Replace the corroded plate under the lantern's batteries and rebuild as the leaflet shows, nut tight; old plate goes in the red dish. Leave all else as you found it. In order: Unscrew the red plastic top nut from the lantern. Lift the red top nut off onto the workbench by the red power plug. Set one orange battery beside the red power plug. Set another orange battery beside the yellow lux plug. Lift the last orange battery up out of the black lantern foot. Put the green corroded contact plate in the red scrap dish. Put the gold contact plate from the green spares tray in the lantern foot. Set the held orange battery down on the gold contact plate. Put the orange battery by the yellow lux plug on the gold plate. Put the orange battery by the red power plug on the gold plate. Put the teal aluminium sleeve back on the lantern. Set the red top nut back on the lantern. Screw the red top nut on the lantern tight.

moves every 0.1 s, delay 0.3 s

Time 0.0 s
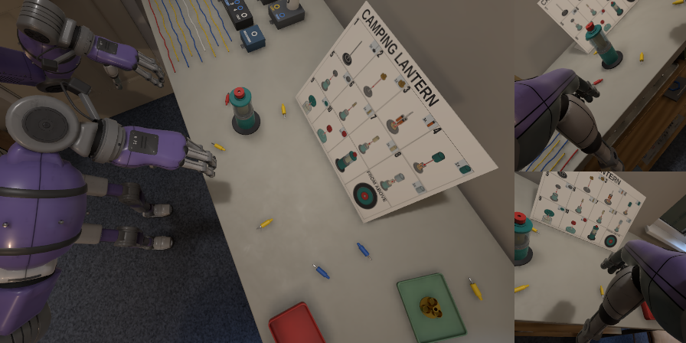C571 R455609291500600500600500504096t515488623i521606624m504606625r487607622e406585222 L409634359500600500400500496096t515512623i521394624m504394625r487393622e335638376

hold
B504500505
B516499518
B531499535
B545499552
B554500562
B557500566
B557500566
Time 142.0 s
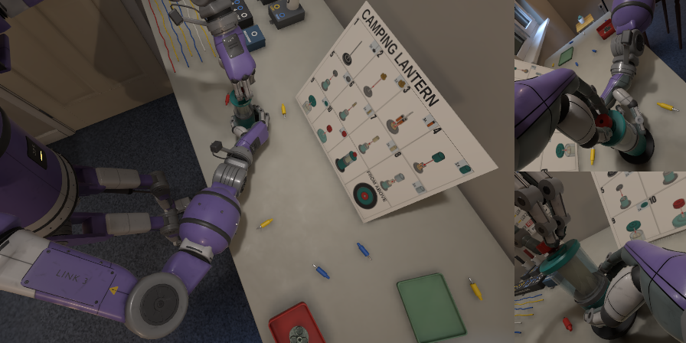C571 R480653343465538586592500538049t516515624i524579625m507579625r490543556e449610228 L480627344500600500462500593018t516469624i523436625m506437624r490457556e407576402

Lt500502500i500498500m500497500
Lt500502500i500497500m500497500
Lt500502500
L500500500500496501500i500499500
L500500500500479501500t500502500m500499500r500501502
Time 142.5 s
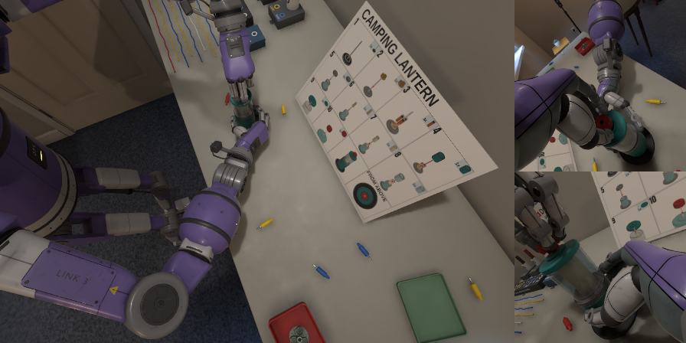C571 R480653343465538586592500538049t516515624i524579625m507579625r490543556e449610228 L479627344500600500480500598024t516473624i523434625m506434625r490457556e410579398

L500500501501461500500i500499500m500498500r500501505
L499500500500455499500t499502500i500498500r500501505e481483520
L500500500499456499500r500501505
L500500500499458500500r500501505
L500500500500458500500i500499501m501499501r500501505e499494501
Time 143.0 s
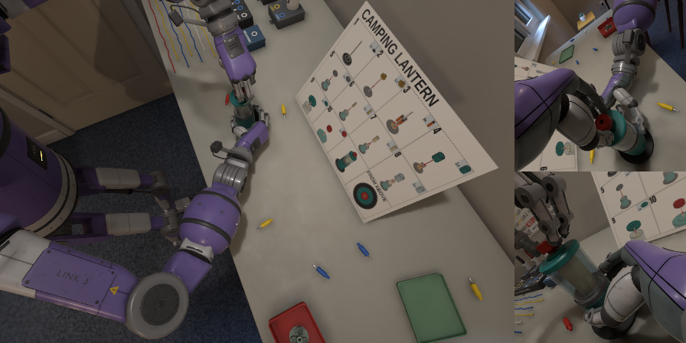C571 R480653343465537586592500538049t516515624i524579625m507579625r490543556e449610228 L479627344499600501445499583028t516475624i523432625m506431625r490458559e407577402

L500499499500456500500
L500500499500454500500
L501500500500449500500
L501500500500442500500e528500471
L501500500501440500500
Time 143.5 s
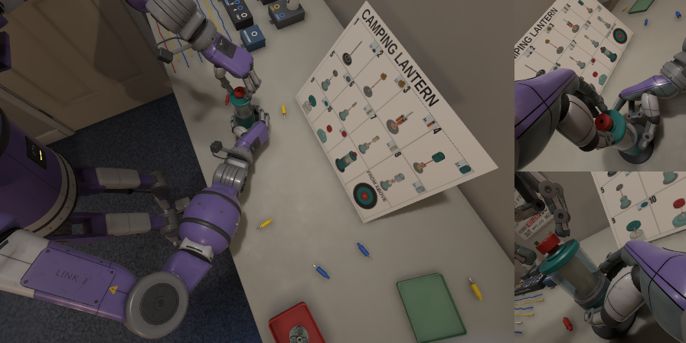C571 R480653343465537586592500538049t516515624i524579625m507579625r490543556e449610228 L479627344499600500402499520031t515476624i524430626m507430626r490460566e404571405

L501500500501438500500e534503455
L500500499501440500500e531501452
L499501499501440501500e527486450
L498501500501438502500e524474446
L500499500501438501500t500497500i500504500m500504500e519485448
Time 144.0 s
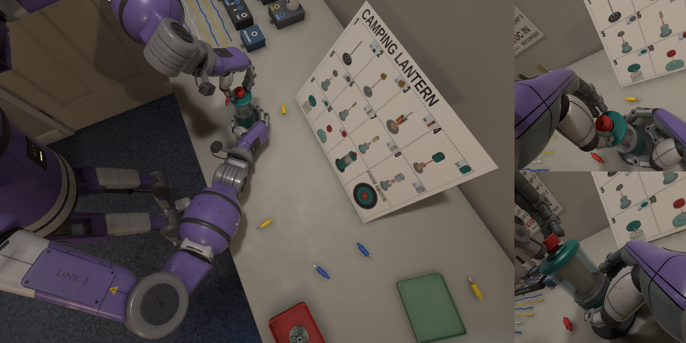C571 R480653343465537586592500538049t516515624i524579625m507579625r490543556e449610228 L480626344501600499434499425031t515476624i524430626m507430626r490460566e417573390

L500498500501439501500t500495500i500506500m500506500e514502452
L499500499500444501500i500507500e511504456
L499500499500465500500t500496500m500504499
L500500500500492500500i500502499
L500500501500523501500t501490497i499506498m499505498r500500498
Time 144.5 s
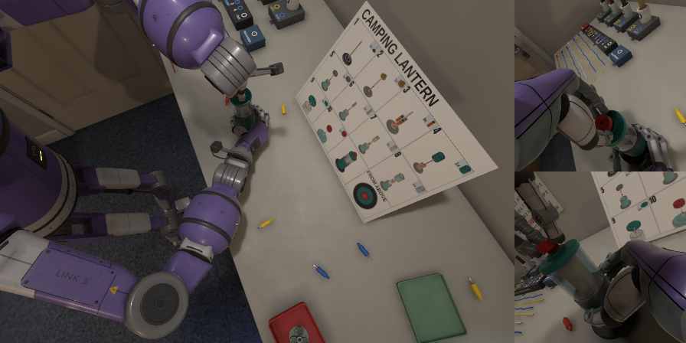C571 R480653343465538586592500538049t516515624i524579625m507579625r490543556e449610228 L480626344500600500538500407024t515473624i524434626m507434626r490460566e428567364

L500500500500546500500t502482495i499509497m499508497r500500497e493496533
L500500500500558500500t502483494
L500499501500561500500t501483495i499510497m500508497r500500497
L500499501500560500500t500484495r500500497
L500500501499559500500t500485496i498509498m500507498e478485544
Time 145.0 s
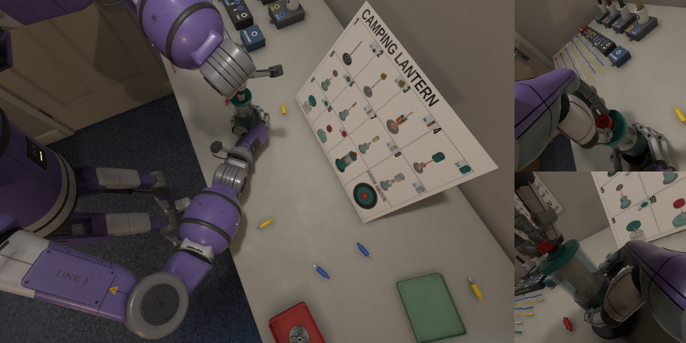C571 R480653343465537586592500538049t516515624i524579625m507579625r490543556e449610228 L480627344500600500515500401019t516470624i524437625m506437625r490459564e428566364

L500500500499560500500t500486496i498507498m500506498r500500497
L500500500499560500500t500487496m500505498
L500500500499561500500t499489497i499506498m500504498r500499497e468498542
L500500500499558500500t499491498i499505499m500503499
L500500500499552500500t499492498r500499498
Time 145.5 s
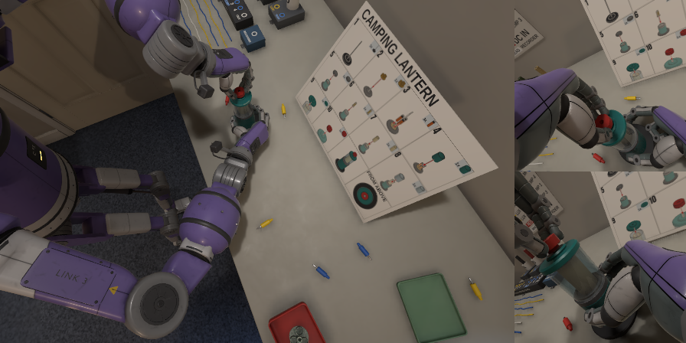C571 R480653343465537586592500538049t516515624i524579625m507579625r490543556e449610228 L479627344500600500418500443018t516470624i524437626m506437625r490459559e418560387

L500500500499545500500r500499499e484500516
L500500501499541500500t499493498
L501500501499538501500t499494498r499499499
L502500500499536500500i500505499m500503499
L501500500499537500500t499495499r500500501e503534500
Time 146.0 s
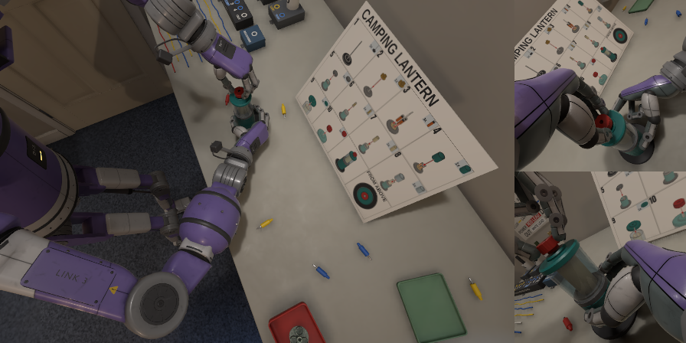C571 R480653343465537586592500538049t516515624i524579625m507579625r490543556e449610228 L479627344500600501406500535019t515470624i523437626m506436625r490458557e405560403

L501499500500540500500t500493498i500503498e509547493
L501500501500546501500
L500500500499542500500t500496499i499502499m500501499
L500500499499524500500t499500500i500501501m500501500r500500499
L500500500500509500500t500501500i500500501m500499500
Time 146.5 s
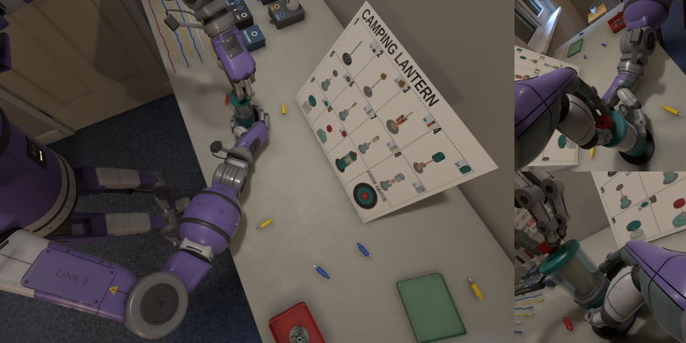C571 R480653343465538586592500538049t516515624i524579625m507579625r490543556e449610228 L479627344500600501451499587019t515471624i524438625m506437625r490458557e405573404

Lt500502500i500498500m500498500
L501500500501500500500t500502500i500497500m500497500
Lt500503500i500497500m500497500
Lt500504500i500493500m500495500r500501503
L500501501500493500500t500502500i500495500r500501505
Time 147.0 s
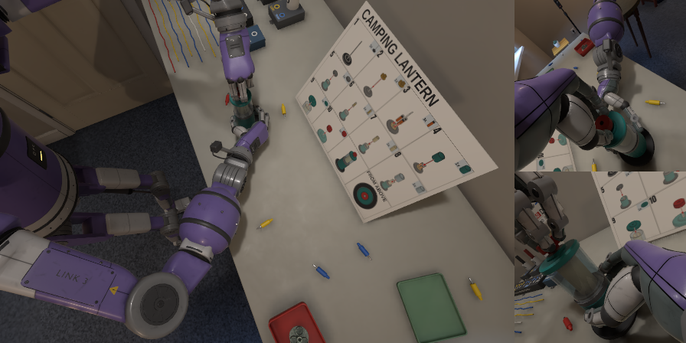C571 R480653343465538586592500538049t516515624i524579625m507579625r490543556e449610228 L479626344500600499480501598023t515474624i524436626m506436625r490458556e411578398

L500501501500474500500r500502506
L500501501501459500500r500501506
L500499500500455500500r500501505
L500499499499457499500
L500500499499457499500
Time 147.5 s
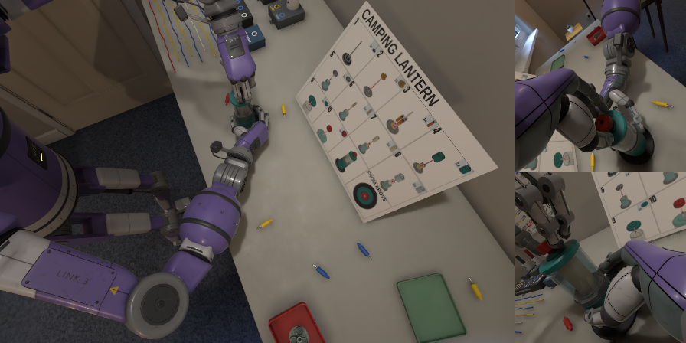C571 R480653343465537586592500538049t516515624i524579625m507579625r490543556e449610228 L480627344499600500457499590032t515477624i524430626m506430625r490459562e408578400

L500500500500457500500e500495500
L500500500500456500500
L500500499500453500500
L501500500500448500500e522499479
L501500500500441500500
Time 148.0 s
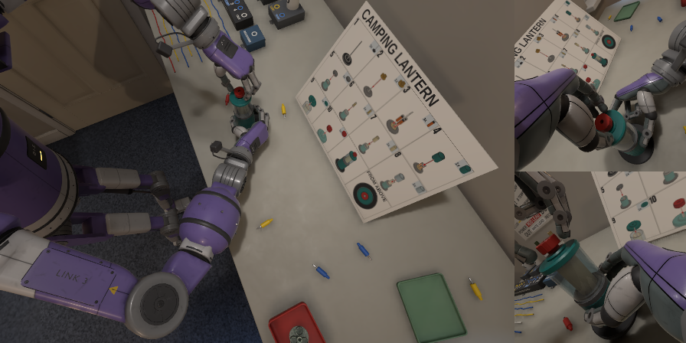C571 R480653343465538586592500538049t516515624i524579625m507579625r490543556e449610228 L479627344499600500405499532032t515477624i524430626m506430625r490460566e403571406

L501499500501438500500
L501499500501439500500e533504454
L500501499501440501500e530497451
L499502499501439501500e527482448
L499501500501438501500e523475447
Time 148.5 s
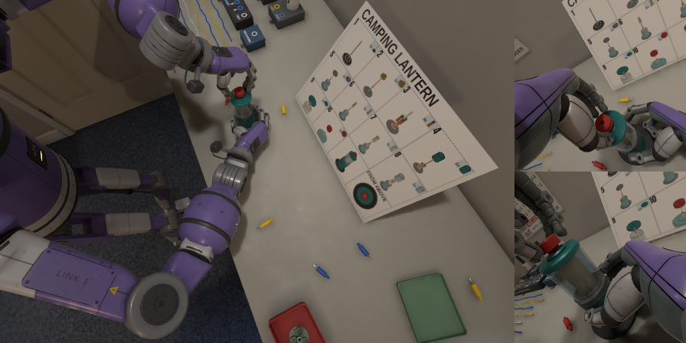C571 R480653343465538586592500538049t516515624i524579625m507579625r490543556e449610228 L480626344500600499422500438032t515477624i524430626m506430625r490460566e415573393

L500498500501438501500t500496500i500506499m500504500
L500499500500439501500t500495500i500507499m500505500e514503453
L499500499500447501500e509501458
L500499499501470500500t500496500i500503500m500504500
L499500500500498500500t501498500i499500500m500501500
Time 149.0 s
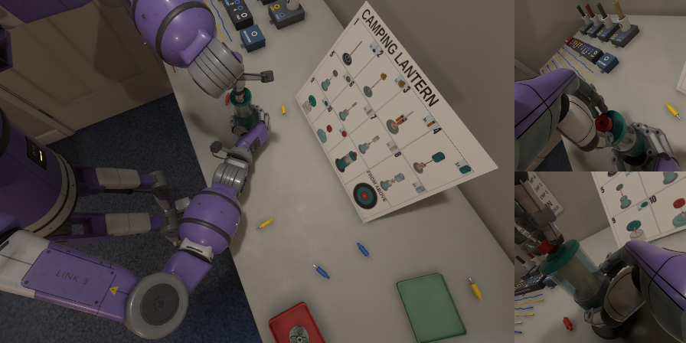C571 R480653343465537586592500538049t516515624i524579625m507579625r490543556e449610228 L480627344500600500521499402028t515475624i524433625m506432625r490460566e427567368

L499501501500528501500t502485496i498507498m500507497r500500498e496498522
L500500501500549500500t503473490i498513496m500512495r500500497e493496536
L501500500500559500500i498513496m500511495
L501499501500560500500t501475491i499513496m500511496r500500497
L500500501500560500500t501478492i498512496m500510496r500500497e480484545
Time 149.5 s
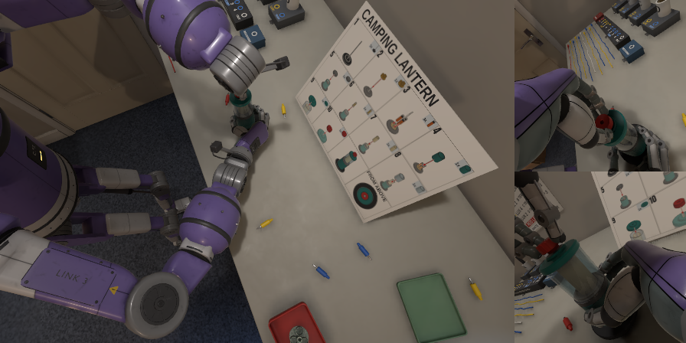C571 R480653343465537586592500538049t516515624i524579625m507579625r490543556e449610228 L479627344500600500531500405020t516471624i523436625m506437625r490460565e429567361

L500500500499560500500t500480494i499511497m500509497
L500499500499561500500t501483494i498508497m500507497r500500497e473490545
L500500500499560500500t501485496i499507498m500506498
L500500500500561500500t501488496i499506498m500505498r500499497e468498541
L500500500499558500500t501489497i499505499
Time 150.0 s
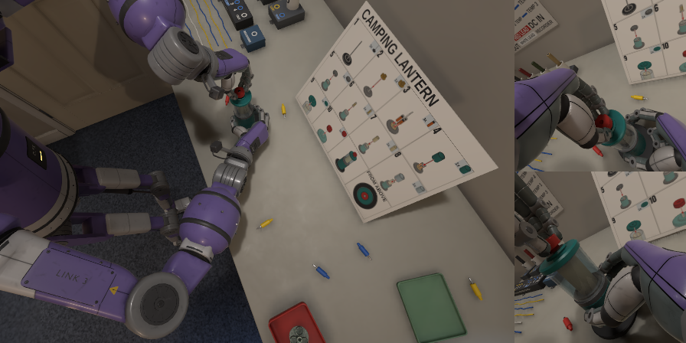C571 R480653343465537586592500538049t516515624i524579625m507579625r490543556e449610228 L479627344500600500430500429018t515470624i524438625m506437625r490460560e420561384

L501500500499550500500t501490497
L501500500499544500500r500499499e486500514
L501500500499540500500
L501499501499538500500t501489497r500499499
L501499500499537500500
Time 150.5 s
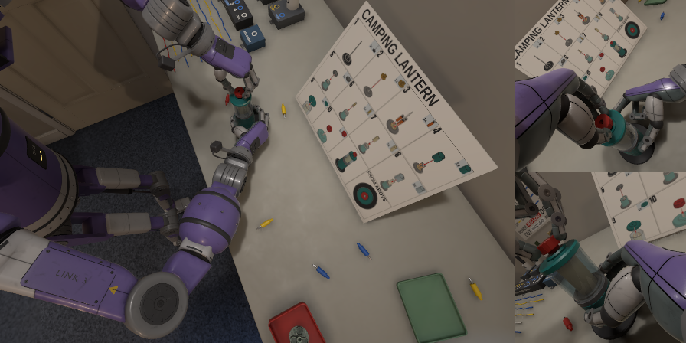C571 R480653343465538586592500538049t516515624i524579625m507579625r490543556e449610228 L479627344500600501403500522019t514470624i524437625m507436625r490459557e406561402

L501500500500538500500e504536499
L501500500500542500500e510548491
L500500500500547500500r500499500
L500500500499539500500t500494499i500503499m500502499
L500500499500520500500t499500500i500500499m500499500r500501500
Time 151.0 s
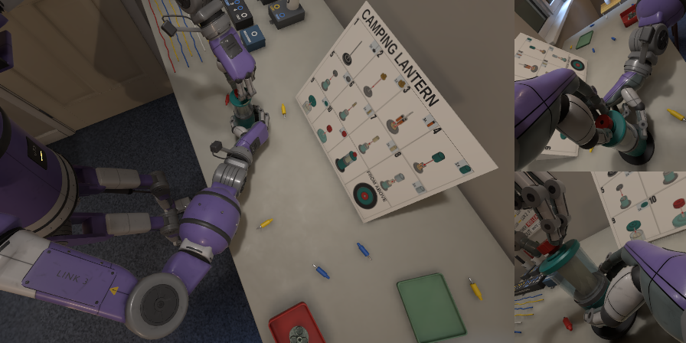C571 R480653343465538586592500538049t516515624i524579625m507579625r490543556e449610228 L479627344500600500440500580019t515471624i524437625m507437625r490458556e405568404

L500500500501507500500t500501500i500499500r500501500
Lt500501500i500498500m500498500
L500500500t500502500i500497501m500498500
Lt500503500i500496500m500496500
Lt500504499
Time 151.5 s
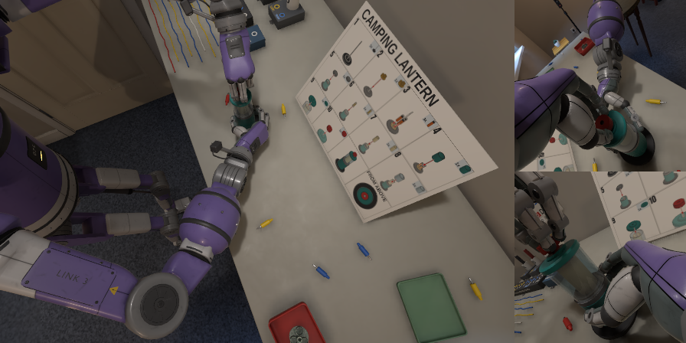C571 R480653343465538586592500538049t516515624i524579625m507579625r490543556e449610228 L480627344501600500480500598022t515473624i524436625m507435625r490458556e411578398

L500501500500489501500t500502500i500497500r500500502
L500501500500470501500i500498500m500498500r500501505
L500500501500457500500r500501506
L500499501500455499500r500501506
L500500500500458499500r500501505
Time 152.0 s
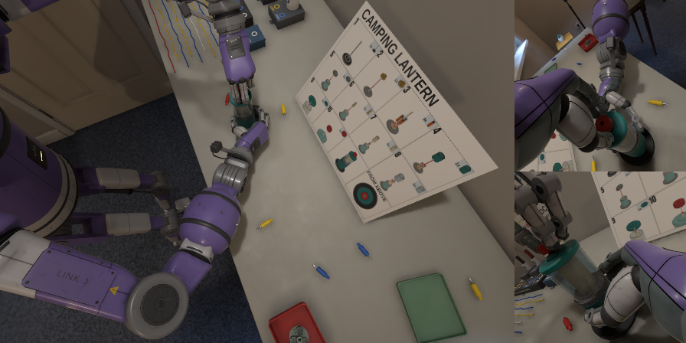C571 R480653343465537586592500538049t516515624i524579625m507579625r490543556e449610228 L480627344499600500469499595030t515476624i524431625m507431625r490458557e410578398

L500500499500457500500
L500500499499456500500r500500502
L500499500499455499500r500500501
L500500500500453500500
L501500500500445500500
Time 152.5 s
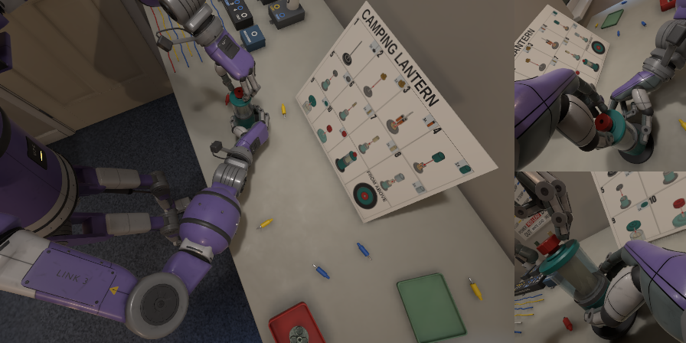C571 R480653343465537586592500538049t516515624i524579625m507579625r490543556e449610228 L479627344499600501410499544031t515476624i524431625m507430625r490460565e403571406

L502500500501441500500
L501500500501438500500e533504459
L500500500501438500500
L499501499501439501500e529496451
L499502499501439502500e526479448
